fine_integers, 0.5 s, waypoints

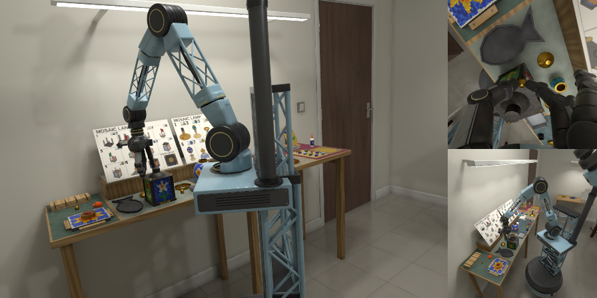R 494 -272 151, 0 4 -100, 7 -100 -4, 11, tips 0 -19 175, 30 106 170, 0 15 177, -30 108 170. Base. Camera 20 1085 502, 5 -98 -20, -100 -4 -9
49368,-27210,15055,-31038,-1152,-29,1126,0,-1909,17516,3034,10610,17048,0,1547,17695,-3034,10779,17032,0,0,0

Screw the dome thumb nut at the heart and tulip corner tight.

49333,-27151,15219,-30958,7441,72,0,0,267,16549,3034,9680,17501,0,-1673,16047,-3034,10091,17400,-2,-4,-2
